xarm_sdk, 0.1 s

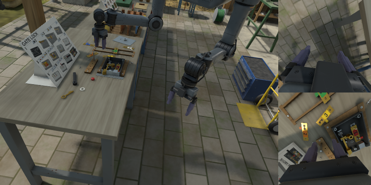R 315 -479 118, 0 0 -100, -26 97 0, 50. L 441 253 143, 18 0 -98, 0 -100 0, 94. Base. Camera 1089 511 761, -61 -47 -64, -67 74 10
right.set_servo_cartesian([315.0, -479.2, 118.4, 179.8, 0.1, -165.0])
right.set_gripper_position(450)
left.set_servo_cartesian([440.6, 253.3, 142.9, 179.8, -10.2, 0.0])
left.set_gripper_position(850)
base.move(0.0, 0.0, 0.0)

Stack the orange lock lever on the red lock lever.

right.set_servo_cartesian([330.7, -530.7, 118.5, 180.2, 0.1, -172.0])
left.set_servo_cartesian([440.7, 253.2, 142.8, 179.9, -10.1, 0.0])
base.move(0.1, 0.1, 0.0)
